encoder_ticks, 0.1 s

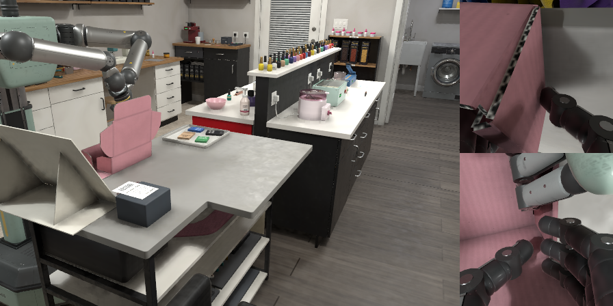R joints 93 8 -105 78 -57 3 75, 604 73 101, 16 28 -95, 4 96 29, 6, tips 0 -12 145, 23 11 147, 0 11 147, -23 11 147. L joints 89 40 -119 110 -33 -29 49, 566 107 28, 47 -26 -84, 21 96 -19, 4, tips 0 11 144, 23 -13 145, 0 -11 147, -23 -9 146. Torso joints 735. Base. Camera 1582 -1080 588, -41 84 -36, 90 44 1
3108,2144,848,2934,1397,2081,2898,6,0,-12,145,23,11,147,0,11,147,-23,11,147,3056,2499,697,3303,1667,1713,2602,4,0,11,144,23,-13,145,0,-11,147,-23,-9,146,735,0,0,2048

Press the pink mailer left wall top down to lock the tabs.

3107,2141,848,2931,1396,2083,2898,5,0,-12,145,23,11,147,0,11,147,-23,11,147,3050,2495,693,3299,1674,1705,2598,0,0,-10,133,23,-7,145,0,0,143,-23,4,140,734,0,0,2048
